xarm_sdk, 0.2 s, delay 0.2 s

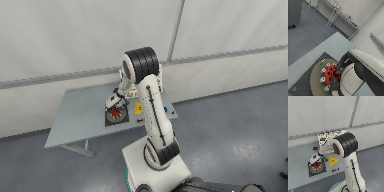R 522 138 47, 0 0 -100, 20 98 0, 18, tips 24 38 155, 25 90 156, 9 64 89, -14 61 80, -31 59 72. Camera 10 121 804, 56 -30 -77, -47 -88 0
arm.set_servo_cartesian([522.2, 138.1, 47.3, -179.9, 0.0, 168.6])
arm.set_gripper_position(112)
arm.move_thumb(24.3, 37.8, 154.9)
arm.move_index(24.6, 89.8, 156.4)
arm.move_middle(8.9, 64.4, 88.8)
arm.move_ring(-14.2, 61.2, 79.5)
arm.move_little(-31.2, 59.3, 72.3)

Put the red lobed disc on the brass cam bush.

arm.set_servo_cartesian([522.4, 138.5, 42.4, -180.0, 0.0, 168.6])
arm.set_gripper_position(18)
arm.move_thumb(24.3, 43.8, 153.1)
arm.move_index(25.4, 84.8, 154.5)
arm.move_middle(8.9, 64.5, 88.7)
arm.move_ring(-14.3, 61.6, 79.2)
arm.move_little(-30.5, 58.9, 72.1)
